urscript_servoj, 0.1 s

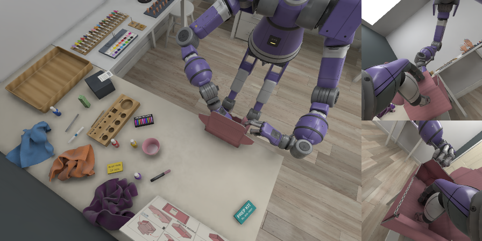R joints 70 39 -73 95 72 -43 -40, 471 -43 799, 18 2 -98, 12 99 4, 27, tips 15 26 124, 24 69 126, 7 68 125, -10 40 66. L joints 42 24 -14 72 113 -85 -93, 444 86 863, -1 -75 -66, 0 66 -75, 49, tips 15 -16 124, 24 -78 125, 6 -81 126, -10 -40 66. Torso joints 454. Base. Camera 958 24 1700, -41 -26 -88, -51 86 -2
servoj([1.2228, 0.6779, -1.2772, 1.6606, 1.2570, -0.7508, -0.7029]) # right
rq_move(183) # right
set_thumb([0.015, 0.026, 0.124]) # right
set_index([0.024, 0.069, 0.126]) # right
set_middle([0.007, 0.068, 0.125]) # right
set_ring([-0.010, 0.040, 0.066]) # right
servoj([0.7305, 0.4207, -0.2511, 1.2612, 1.9712, -1.4786, -1.6200]) # left
rq_move(126) # left
set_thumb([0.015, -0.016, 0.124]) # left
set_index([0.024, -0.078, 0.125]) # left
set_middle([0.006, -0.081, 0.126]) # left
set_ring([-0.010, -0.040, 0.066]) # left
set_torso([0.454])
set_base([0.000, 0.000, 0.0000])

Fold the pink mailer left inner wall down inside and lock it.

servoj([1.2048, 0.6762, -1.2844, 1.6273, 1.2729, -0.7351, -0.7386]) # right
rq_move(143) # right
set_thumb([0.019, 0.012, 0.126]) # right
set_index([0.024, 0.069, 0.127]) # right
set_middle([0.007, 0.068, 0.126]) # right
set_ring([-0.010, 0.040, 0.067]) # right
servoj([0.7371, 0.4328, -0.3088, 1.3549, 1.8616, -1.3982, -1.5274]) # left
rq_move(114) # left
set_thumb([0.015, -0.014, 0.124]) # left
set_index([0.024, -0.081, 0.125]) # left
set_middle([0.006, -0.084, 0.126]) # left
set_base([0.000, 0.000, -0.0001])
